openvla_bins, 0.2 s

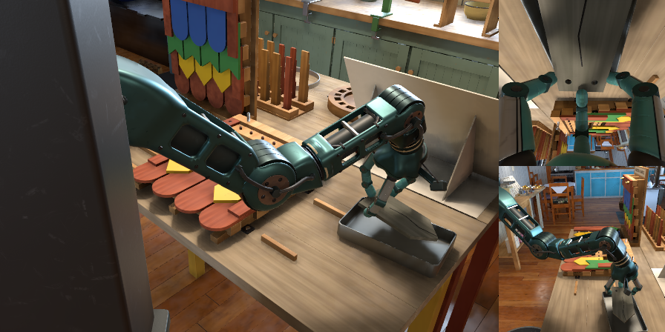R 255 57 949, -27 66 71, -94 0 -35, 51, tips 0 -51 153, 43 25 153, 1 0 145. Base. Camera 633, 1 -85 -53

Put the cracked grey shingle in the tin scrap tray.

128 131 130 128 128 128 63 128 128 128 128 128 128 128 128 128 128 128 128
